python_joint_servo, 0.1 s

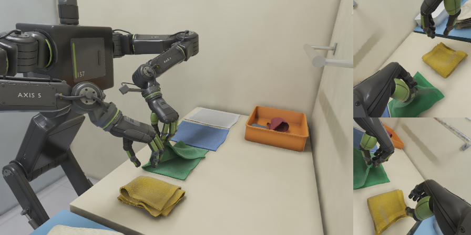R joints 75 72 -88 126 56 -40 32, 444 -199 958, 15 10 -98, 81 56 18, 24, tips 15 27 124, 21 66 125, 4 67 125, -12 67 122, -27 69 109. L joints 96 18 -111 121 47 -73 99, 404 -20 935, 0 0 -100, -96 28 0, 1, tips 14 -33 124, 20 -49 125, 4 -48 125, -12 -47 122, -28 -49 110. Torso joints 444. Base. Camera 739 -710 1293, -36 87 -34, 91 40 5
right.servo_j([1.306, 1.252, -1.529, 2.201, 0.970, -0.702, 0.557])
right.gripper.move(0.024)
right.move_thumb(0.015, 0.027, 0.124)
right.move_index(0.021, 0.066, 0.125)
right.move_middle(0.004, 0.067, 0.125)
right.move_ring(-0.012, 0.067, 0.122)
right.move_little(-0.027, 0.069, 0.109)
left.servo_j([1.681, 0.310, -1.930, 2.107, 0.815, -1.272, 1.727])
left.gripper.move(0.001)
left.move_thumb(0.014, -0.033, 0.124)
left.move_index(0.020, -0.049, 0.125)
left.move_middle(0.004, -0.048, 0.125)
left.move_ring(-0.012, -0.047, 0.122)
left.move_little(-0.028, -0.049, 0.110)
torso.move(0.444)
base.move(0.000, 0.000, 0.000)

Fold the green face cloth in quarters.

right.move_little(-0.027, 0.069, 0.110)
left.servo_j([1.679, 0.309, -1.931, 2.103, 0.814, -1.269, 1.725])
left.gripper.move(0.000)
left.move_thumb(0.017, -0.049, 0.119)
left.move_index(0.020, -0.038, 0.121)
left.move_middle(0.005, -0.043, 0.123)
